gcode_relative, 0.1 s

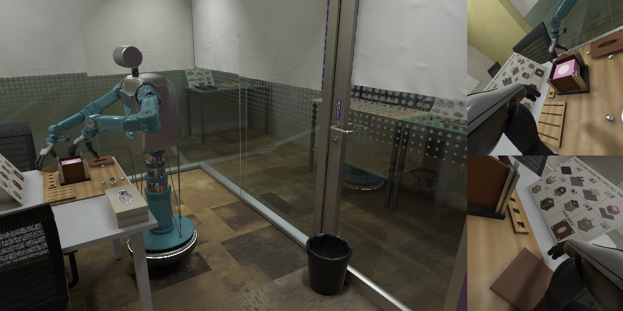R 592 -229 784, -3 -1 -100, 81 58 -3, 96, tips 15 -21 118, 21 114 119, 4 115 120. L 419 252 951, 0 0 -100, -70 71 0, 96, tips 15 29 113, 22 -122 114, 4 -123 115. Base. Camera 530 2005 1517, -45 -82 -34, -87 49 -2

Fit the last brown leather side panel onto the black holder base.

T1 G91 G1 X-3.8 Y1.8 Z0.8 A-0.6 B0.5 C0.2 S96.0
